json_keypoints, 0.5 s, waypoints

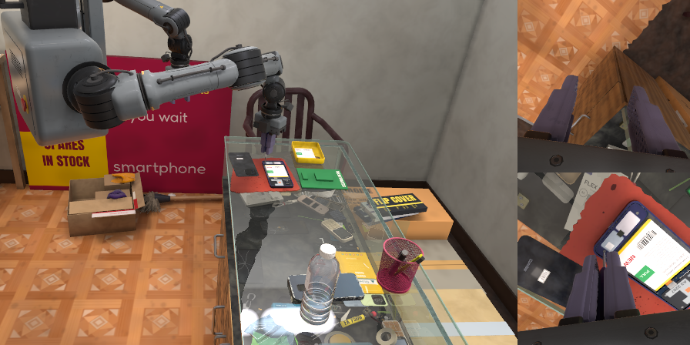R 594 -156 1019, 0 0 -100, 41 -91 0, 9. L 474 253 1061, 0 -1 -100, 100 0 0, 50. Base. Camera -258 -1244 1723, 52 69 -50, 82 -56 9
{"right": {"points": [594.0, -155.6, 1139.3, 587.8, -142.5, 1019.3, 599.5, -168.9, 1019.3]}, "left": {"points": [474.4, 253.4, 1181.4, 509.5, 252.7, 1061.4, 439.4, 252.6, 1061.4]}, "base": [0.0, 0.0, 0.000]}

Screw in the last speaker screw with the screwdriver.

{"right": {"points": [592.1, -158.8, 1137.2, 599.5, -152.4, 1017.2, 585.4, -166.6, 1017.3]}, "left": {"points": [474.2, 253.4, 1181.3, 509.2, 252.7, 1061.3, 439.2, 252.5, 1061.3]}}
